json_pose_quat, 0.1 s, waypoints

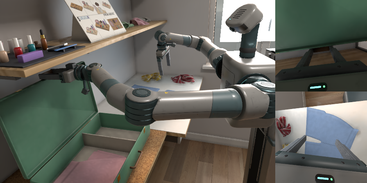R 396 -606 280, -11 -23 -97, 41 88 -26, 128. L 955 35 465, 98 -21 -5, 22 98 0, 70. Base. Camera 418 945 738, 12 -92 -38, -99 -10 -7
{"right": {"position": [0.396, -0.606, 0.280], "rotation": [0.028, -0.215, -0.968, 0.127], "gripper": 0.128}, "left": {"position": [0.955, 0.035, 0.465], "rotation": [0.684, 0.079, 0.721, -0.074], "gripper": 0.070}, "base": [0.000, 0.000, 0.000]}

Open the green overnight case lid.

{"right": {"rotation": [0.029, -0.210, -0.969, 0.123]}, "left": {"position": [0.964, 0.035, 0.462], "rotation": [0.687, 0.073, 0.720, -0.068], "gripper": 0.064}}
